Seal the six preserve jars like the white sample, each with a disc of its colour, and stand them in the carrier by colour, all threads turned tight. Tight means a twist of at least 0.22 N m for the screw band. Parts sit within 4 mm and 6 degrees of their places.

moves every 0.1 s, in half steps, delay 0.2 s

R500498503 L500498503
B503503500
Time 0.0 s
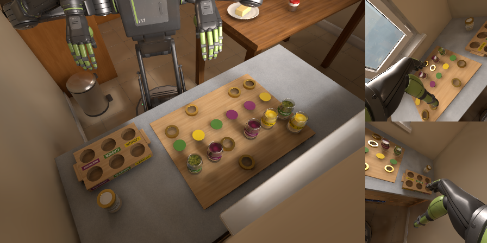C556 R412627408500600501520501402096t515488623i521606624m504606625r487607622l472604602e339609449 L510618404500600501481499598096t515512623i521394624m504394625r487393622l472396602e561606467

B511512502
B521522504
B530531505
B536538506
R509500495 B538541506
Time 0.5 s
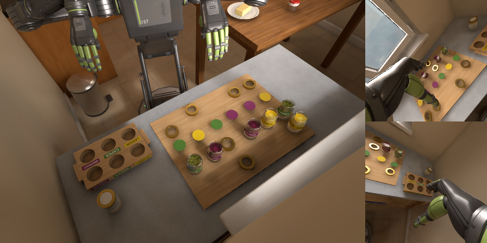C556 R422627402500600500521500402096t515488623i521606624m504606625r487607622l472604602e350609441 L521618399501600500480500598096t515512623i521394624m504394625r487393622l472396602e572606462

B537539505
B532534505
B524526504
L490492510 B515516503
hold
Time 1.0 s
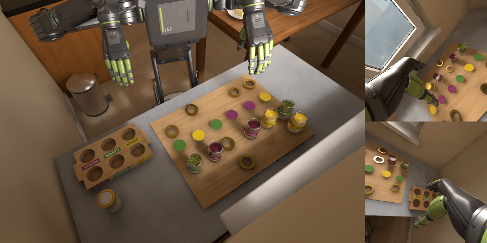C556 R450628386499600501523501403096t515488623i521606624m504606625r487607622l472604602e374609425 L548619385499600501478499597096t515512623i521394624m504394625r487393622l472396602e596606450

hold
hold
hold
hold
hold
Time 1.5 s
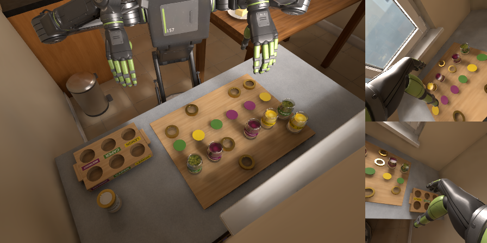C556 R449627386500600501523501403096t515488623i521606624m504606625r487607622l472604602e375609424 L548618386500600500478500597096t515512623i521394624m504394625r487393622l472396602e597606449

hold
hold
hold
hold
hold
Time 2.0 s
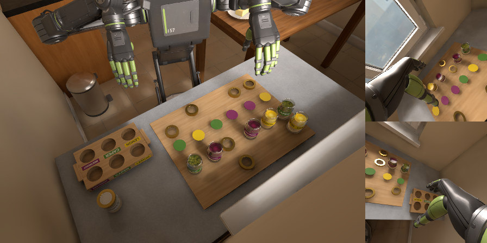C556 R450627385500600501523501403096t515488623i521606624m504606625r487607622l472604602e376609424 L549618385500600501477499597096t515512623i521394624m504394625r487393622l472396602e597606449

R500500503501500501500
R498506507504498502500
R495510513510496502500
R491516517515496505500
R488520522518494505500
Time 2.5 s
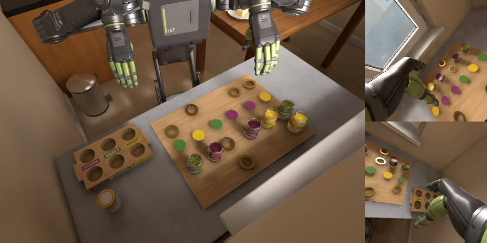C556 R450629387499600505524505403096t515488623i521606624m504606625r487607622l472604602e375610424 L549618385500600501477499597096t515512623i521394624m504394625r487393622l472396602e597606449

R485524528524492505500e488502511
R482526533530490505500e491500511
R480526540531488504500e490504512
R480526546535486502500e490504512
R483522552540484498500e488504514
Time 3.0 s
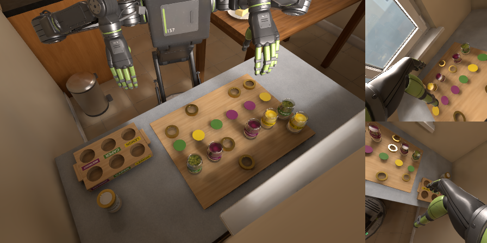C556 R445636395493596528531529410096t515488623i521606624m504606625r487607622l472604602e373611427 L549618385500600501477499597096t515512623i521394624m504394625r487393622l472396602e597606449

R490518556543484493500e488506514
R501512557544490486500e491508511
R522502556546498476500e491512508
R551486554548512463500e494512505
R579468543551530455500e494506505
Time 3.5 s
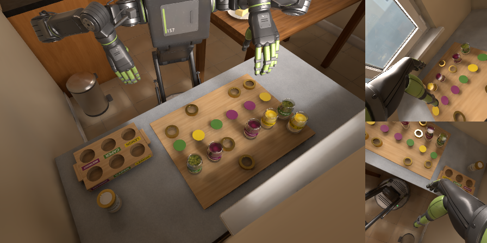C556 R444640411497577563545558432096t515488623i521606624m504606625r487607622l472604602e370613430 L549618385500600501477499597096t515512623i521394624m504394625r487393622l472396602e597606449

R597452530555544453500e499508499
R601436514562554455500e503508494
R598424499571560458500e502508496
R588416480578560460500e500506497
R577412463586562463500e502506496
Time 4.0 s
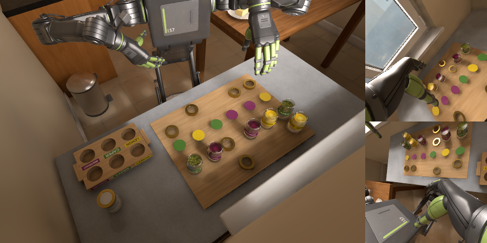C556 R471624418552524582547572449096t515488623i521606624m504606625r487607622l472604602e370615430 L549618385500600501477499597096t515512623i521394624m504394625r487393622l472396602e597606449

R561416442594560466500e502506496
R545426422601558468500e500506497
R530440403610558471500
R514460390615556471500
R499484383617554469500
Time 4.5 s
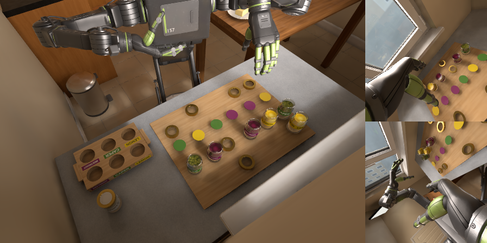C556 R488600398582448524554584496096t515488623i521606624m504606625r487607622l472604602e370616428 L549618385500600501477499597096t515512623i521394624m504394625r487393622l472396602e597606449

R489512381617550469500
R485534388615548471500
R487548405613544471500
R498554428608540469500
R510554449601536468500
